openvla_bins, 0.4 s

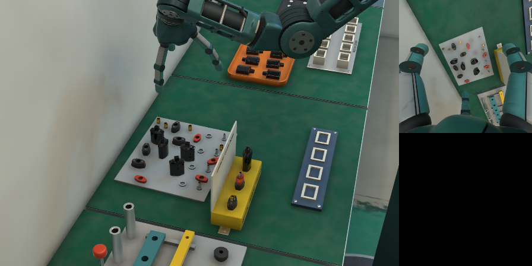R -39 -157 1403, 14 67 73, 36 65 -67, 148, tips 0 -84 153, 73 42 153, -73 42 153. Base. Camera 979, 0 -79 -62

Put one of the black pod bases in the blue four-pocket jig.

129 138 141 128 128 129 255 128 128 128 128 128 128 128 128 128 128 128 128
